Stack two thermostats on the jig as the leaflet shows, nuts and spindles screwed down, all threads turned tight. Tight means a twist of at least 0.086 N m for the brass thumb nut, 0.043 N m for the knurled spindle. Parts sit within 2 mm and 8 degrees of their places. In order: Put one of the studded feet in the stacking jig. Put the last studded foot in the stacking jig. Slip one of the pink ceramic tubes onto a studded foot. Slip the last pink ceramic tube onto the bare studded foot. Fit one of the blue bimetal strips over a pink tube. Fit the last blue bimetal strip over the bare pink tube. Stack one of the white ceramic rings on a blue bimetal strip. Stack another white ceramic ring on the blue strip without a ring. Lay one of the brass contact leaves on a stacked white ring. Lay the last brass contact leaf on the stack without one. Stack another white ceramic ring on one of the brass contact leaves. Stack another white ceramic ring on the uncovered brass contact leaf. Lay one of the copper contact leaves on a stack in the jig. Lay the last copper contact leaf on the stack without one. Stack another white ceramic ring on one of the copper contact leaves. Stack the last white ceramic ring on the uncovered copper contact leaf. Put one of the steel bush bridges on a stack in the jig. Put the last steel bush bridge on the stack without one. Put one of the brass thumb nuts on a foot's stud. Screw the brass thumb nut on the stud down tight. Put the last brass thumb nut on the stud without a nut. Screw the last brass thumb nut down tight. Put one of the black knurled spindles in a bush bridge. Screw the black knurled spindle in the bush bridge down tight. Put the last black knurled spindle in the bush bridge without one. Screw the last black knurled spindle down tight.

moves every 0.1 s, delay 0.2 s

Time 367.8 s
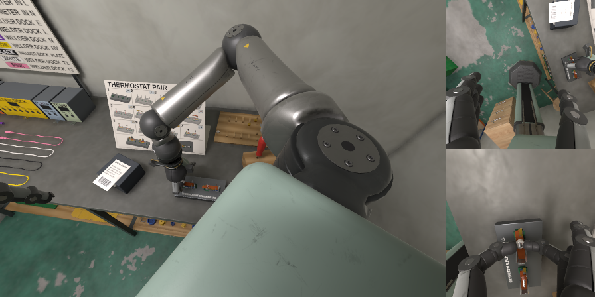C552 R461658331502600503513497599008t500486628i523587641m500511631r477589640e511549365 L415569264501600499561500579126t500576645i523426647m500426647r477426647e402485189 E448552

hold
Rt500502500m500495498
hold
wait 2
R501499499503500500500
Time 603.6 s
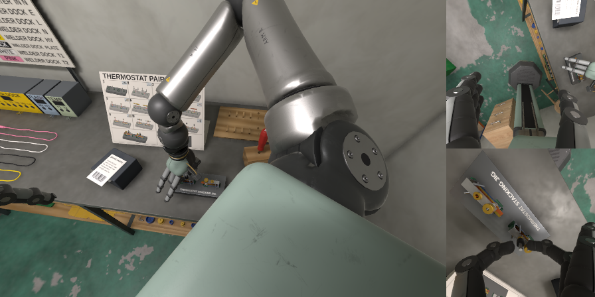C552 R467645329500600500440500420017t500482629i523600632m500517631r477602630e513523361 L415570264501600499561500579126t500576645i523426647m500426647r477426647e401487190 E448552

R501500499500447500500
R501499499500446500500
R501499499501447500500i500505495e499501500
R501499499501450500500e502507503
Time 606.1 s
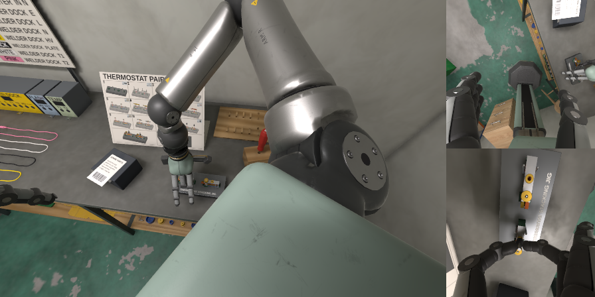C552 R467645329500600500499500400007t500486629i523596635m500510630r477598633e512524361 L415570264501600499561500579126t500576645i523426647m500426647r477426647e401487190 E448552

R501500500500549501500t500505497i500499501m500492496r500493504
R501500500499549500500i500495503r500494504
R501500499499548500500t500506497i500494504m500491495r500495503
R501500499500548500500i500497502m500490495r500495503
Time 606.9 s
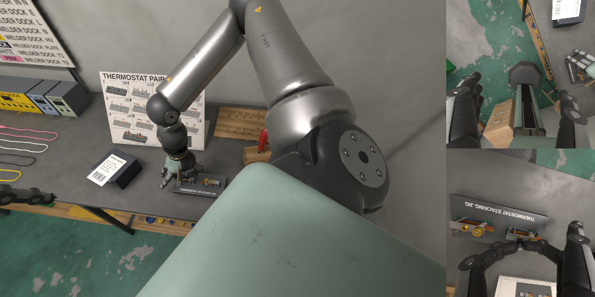C552 R467645330500600500400500490007t500486629i523587641m500511630r477584642e515528363 L415570264501600499561500579126t500576645i523426647m500426647r477426647e401487190 E448552

R501500499500532501500
R501500499500517501500i500502499r500498501
R501500499500507500500
hold
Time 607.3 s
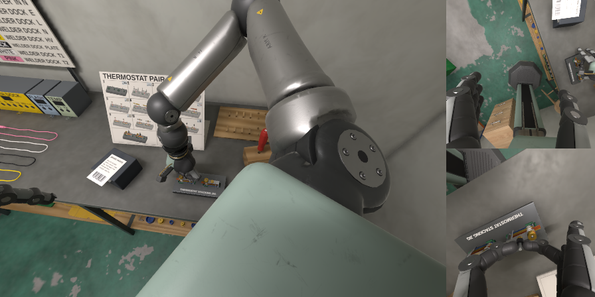C552 R467645330500600500414500550007t500486628i523587641m500511630r477580644e516529364 L415570264501600499561500579126t500576645i523426647m500426647r477426647e401487190 E448552

hold
Rt500505498m500491496
Rt500502499m500497498
R501500499500498500500t500499500m500501500
R501500499500496500500
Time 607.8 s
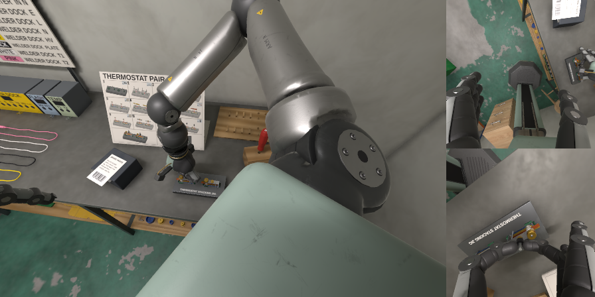C552 R467645330500600500417500556007t500486628i523588640m500511630r477578645e516529364 L415570264501600499561500579126t500576645i523426647m500426647r477426647e401487190 E448552

R500500499500490500500t500498500m500501500
R500500499500482500500t500498500m500502500
R500499499501467500500t500496500m500504500
R500499499501453500500m500504500
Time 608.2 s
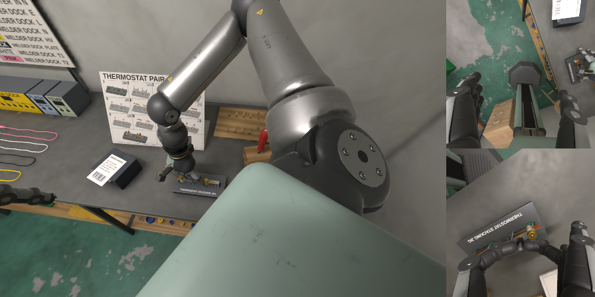C552 R467645330500600500413500549008t500486628i523589640m500512630r477578645e516529364 L415570264501600499561500579126t500576645i523426647m500426647r477426647e401487190 E448552

R500499499501447500500i500505497r500509495
R500499498500446500500i500507495r500514492
R501499498500445500500i500505496r500516490
R500499499501447500500i500509492r500513491e496495498
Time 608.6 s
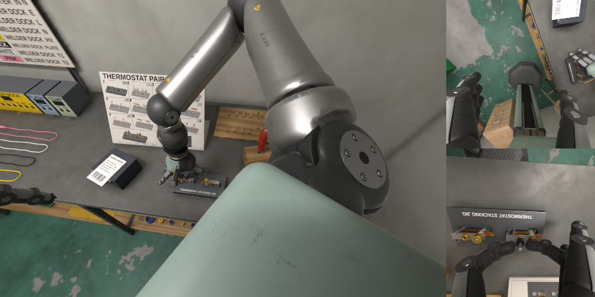C552 R467645330500600500401500490016t500482628i523590640m500516630r477580644e514526362 L415570264501600499561500579126t500576645i523426647m500426647r477426647e401487190 E448552

R501499499501447500500i500509493r500510493
R501499499501447499500r500507494
R501499499501446499500i500504497
R500499499500447500500r500501499e497494497
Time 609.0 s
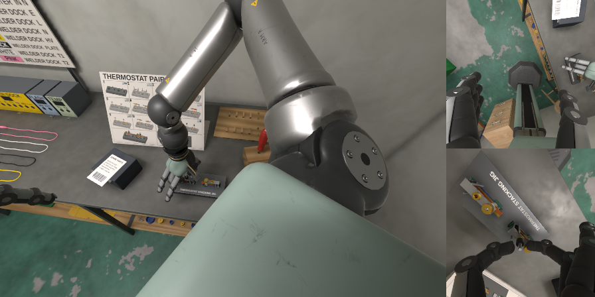C552 R467646329500600500439500421017t500482628i523599632m500516630r477598633e512524361 L415570264501600499561500579126t500576645i523426647m500426647r477426647e401487190 E448552

R501500499500447500500
R501499500501446500500r500503498
R501499499501447500500r500504496e499502500
R501499499500450499500r500502498e504508504
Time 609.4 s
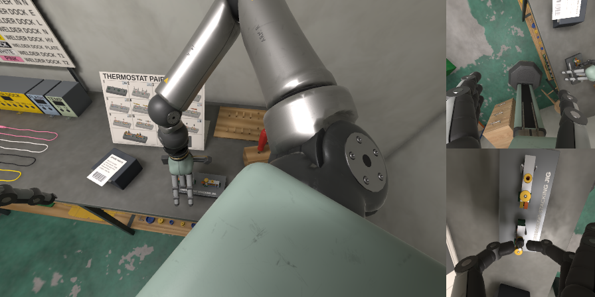C552 R467646329500600500516500401017t500482628i523603629m500516630r477599632e511520360 L415570264501600499561500579126t500576645i523426647m500426647r477426647e401487190 E448552

R501500499500464499500
R500499500501481500500
hold
R500499499500499500500
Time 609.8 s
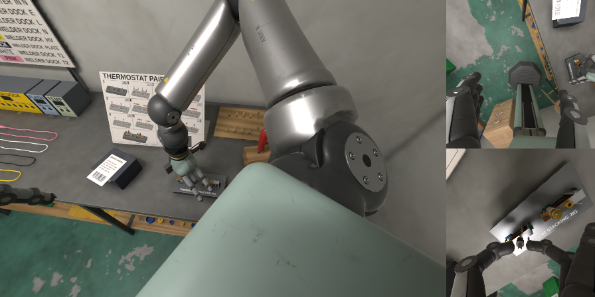C552 R467645329501600500576499435017t500482628i523603629m500516630r477602629e511521360 L415570264501600499561500579126t500576645i523426647m500426647r477426647e401487190 E448552

hold
hold
R501499499500501500500t500502500m500499500
R501499499500503500500t500505500m500495500
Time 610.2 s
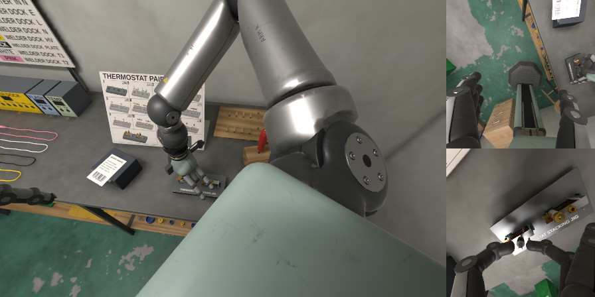C552 R467645330500600500579500439017t500482628i523603629m500516630r477602629e510520360 L415570264501600499561500579126t500576645i523426647m500426647r477426647e401487190 E448552

R501499499500506501500
R500500499500510501500m500495500
R500500499500525500500t500503500m500495500
R500499499500540500500t500498500m500500501
